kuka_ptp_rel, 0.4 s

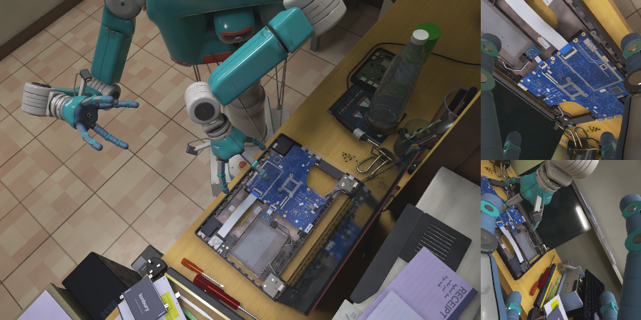R joints 19 32 28 118 104 -80 41, 433 -288 260, 43 90 -7, 88 -41 24, 126, tips 0 -73 123, 72 0 123, 0 72 123, -72 0 123. L joints 118 9 -106 67 -77 78 -58, 515 -16 126, 29 30 -91, -63 -65 -42, 126, tips 0 73 123, 73 0 123, 0 -73 123, -73 0 123. Torso joints 346. Camera 891 16 870, -47 -5 -88, 9 99 -10

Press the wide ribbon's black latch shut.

END
